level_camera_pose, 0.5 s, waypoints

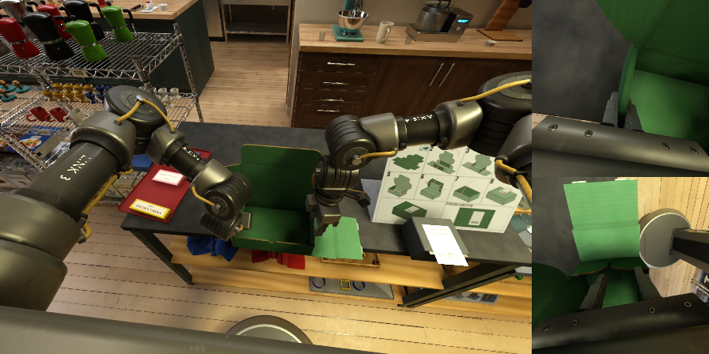R 145 548 289, -3 100 -6, 4 -6 -100, 49. L -88 616 340, 6 87 50, 99 0 -12, 9. Base. Camera 654, 0 77 64, 100 0 0
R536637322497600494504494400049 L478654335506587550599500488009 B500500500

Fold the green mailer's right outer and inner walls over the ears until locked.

R550637313480598507561518423009 L478654335506587549599500488000
